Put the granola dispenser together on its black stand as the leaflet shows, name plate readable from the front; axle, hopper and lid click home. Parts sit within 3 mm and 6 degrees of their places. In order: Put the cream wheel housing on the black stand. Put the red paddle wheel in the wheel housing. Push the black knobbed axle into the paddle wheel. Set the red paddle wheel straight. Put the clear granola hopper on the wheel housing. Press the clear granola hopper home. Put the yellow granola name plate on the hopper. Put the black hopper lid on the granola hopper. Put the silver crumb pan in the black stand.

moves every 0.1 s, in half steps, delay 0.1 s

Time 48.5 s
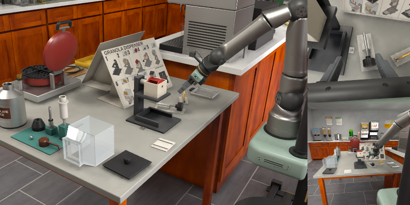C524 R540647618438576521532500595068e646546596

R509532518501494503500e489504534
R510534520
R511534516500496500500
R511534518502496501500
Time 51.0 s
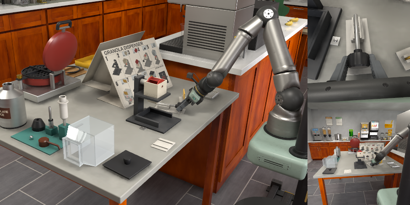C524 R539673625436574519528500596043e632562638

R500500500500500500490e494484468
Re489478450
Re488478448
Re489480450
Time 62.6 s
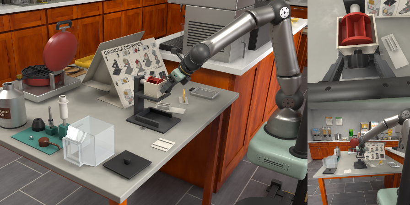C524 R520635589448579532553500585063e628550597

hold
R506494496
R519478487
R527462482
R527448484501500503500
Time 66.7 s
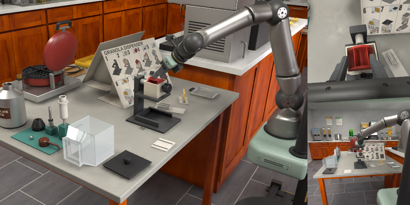C524 R511619590444575535559507580045e626551598

R494484422461530491488
R488494416459532491500
R483500418459534491500
R477508417457534490500
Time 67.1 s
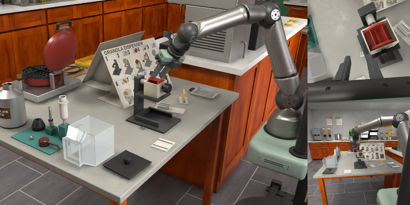C524 R509617572457588522578524558033e616555597

R473518422459532491500
R468528424458532492500
R464534431458532492500
R461542439458532492500
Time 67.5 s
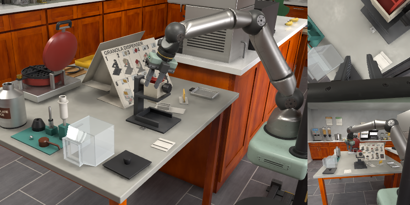C524 R502623556467594502591532527033e602563596

R460548444458532492500
R458552450457532490500
R456554456457532490500
R455552458458532492500
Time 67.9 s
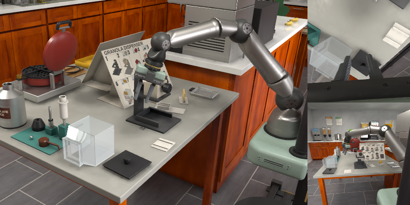C524 R493634544472594479596528494033e590573597

R454550455458532492500
R452550454458532492500
R451550456458532492500
R454546460458530492500
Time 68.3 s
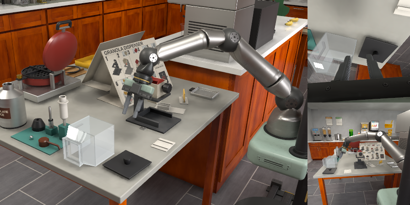C524 R483644535470587460593516466033e583580598

R459544465462528494500
R468534475472522497500
R480520485482514498500
R489508494
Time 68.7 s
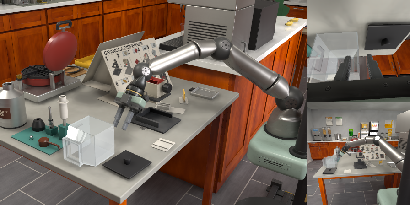C524 R475653528465576445584500446033e575591600

hold
hold
hold
R492516487
R484534472
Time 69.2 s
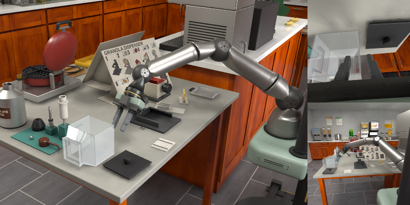C524 R475653528465576445584500446033e575592600

R480544466
R478540470
R480536472
R485530476
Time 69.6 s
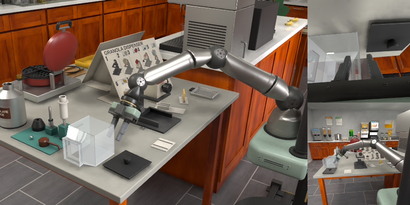C524 R470662521465576445584500446033e569602592

R492518487
hold
hold
hold
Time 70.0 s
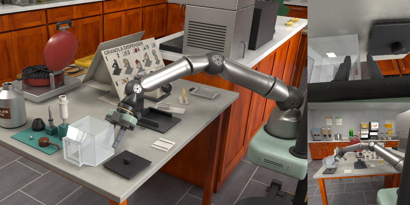C524 R468666518465576445584500446033e568604591

R500500500500502500468
hold
hold
hold
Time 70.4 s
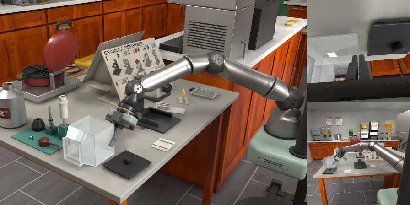C524 R468666518464576445584500445003e569603590

R502496501
R502476501
R501450503498502499500
R506436515491516491500
R513434530482532479500e523454527
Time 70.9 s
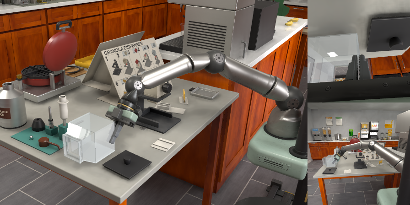C524 R469659519465576445582497443003e571599591

R519434538477540473500e527450534
R521432539478540472500
R521432539478540472500
R520432540476540471500
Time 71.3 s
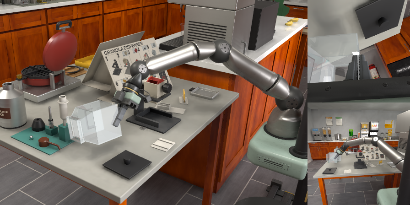C524 R473644527464574444558471424003e577588597

R520432540476540471500
R523430539478540470500
R523430537478540470500
R521430539478540472500
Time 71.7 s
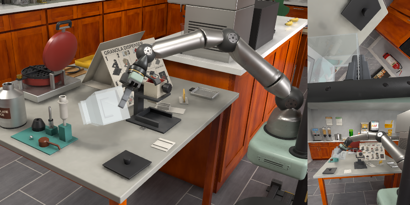C524 R478629536463573442522447418003e586578601

R522430537478540472500
R522428537476538471500
R521428539477538469500
R521428539477538469500
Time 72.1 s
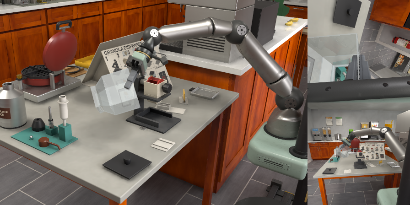C524 R483613544463571440483432429003e593570602

R523428537478538470500
R522428541478540470500
R522428541477538469500
R523430544477538469500
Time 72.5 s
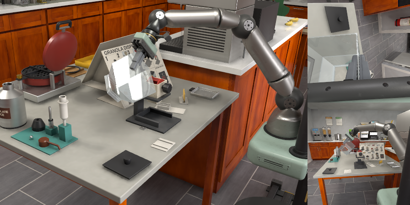C524 R488597553462570440447430453003e600565603

R524434548477538469500
R525436552477538469500
R524442561477538469500
R524452567477538467500
